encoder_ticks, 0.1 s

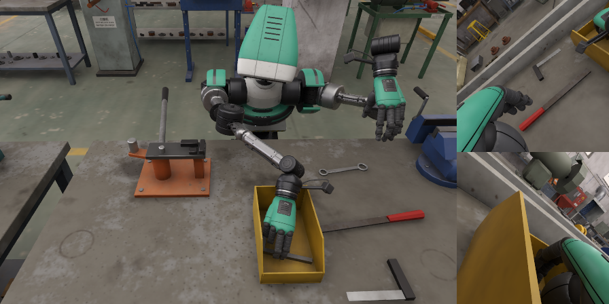R joints 122 -8 -99 27 -126 63 -119, 845 -26 21, 31 -15 -94, 91 -25 34, 11, tips 15 37 123, 24 63 126, 7 63 126, -10 43 56, -22 42 51. L joints 122 45 -42 91 69 -116 32, 572 263 231, 0 0 -100, -100 0 0, 96, tips 15 12 123, 21 -106 124, 4 -106 125, -13 -107 122, -28 -104 102. Torso joints 67. Camera 1269 -168 707, -77 1 -64, 1 100 0
3439,1954,920,2359,612,2762,697,11,15,37,123,24,63,126,7,63,126,-10,43,56,-22,42,51,3433,2563,1573,3083,2830,728,2417,96,15,12,123,21,-106,124,4,-106,125,-13,-107,122,-28,-104,102,67

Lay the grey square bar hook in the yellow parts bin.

3438,1953,919,2357,612,2761,696,25,15,26,124,23,67,125,7,66,125,-10,41,62,-21,40,56,3433,2563,1573,3082,2830,728,2416,96,15,12,123,21,-106,124,4,-106,125,-13,-107,122,-28,-104,102,67
